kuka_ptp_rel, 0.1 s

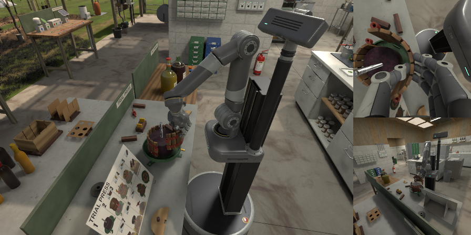R joints -15 -7 -2 139 -36 73 -148, 318 -3 1023, -16 -28 -95, -87 50 0, 2, tips 0 -14 175, 30 9 177, 0 11 178, -30 8 178. Torso joints 743. Base. Camera 370 878 1790, -2 -79 -61, -100 2 1

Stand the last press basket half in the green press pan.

PTP_REL {A1 0.31, A2 2.01, A3 -0.32, A4 -0.08, A5 0.34, A6 -2.34, A7 0.52}
GRIP(0.0)
